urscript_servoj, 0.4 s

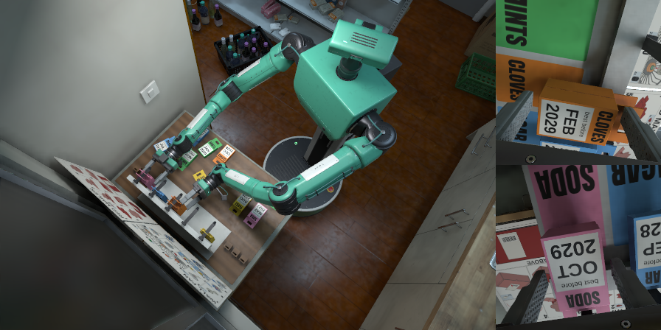R joints 40 22 -38 69 -22 -5 61, 868 -186 170, 94 33 0, -33 94 -1, 70. L joints 82 1 -125 71 -1 -83 36, 793 6 166, 98 19 -1, 1 0 100, 98. Torso joints 741. Base. Camera 745 407 1441, -20 -30 -93, -85 53 1
servoj([0.6985, 0.3875, -0.6713, 1.1982, -0.3874, -0.0859, 1.0561]) # right
rq_move(93) # right
servoj([1.4322, 0.0250, -2.1799, 1.2331, -0.0137, -1.4504, 0.6284]) # left
rq_move(28) # left
set_torso([0.741])
set_base([0.000, 0.000, 0.0000])

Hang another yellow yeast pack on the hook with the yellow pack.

servoj([0.6043, 0.4767, -0.6607, 1.3779, -0.3668, -0.1479, 1.0602]) # right
servoj([1.4706, 0.0848, -2.1000, 1.4385, 0.1290, -1.4468, 0.5728]) # left
set_base([0.000, 0.000, 0.0002])
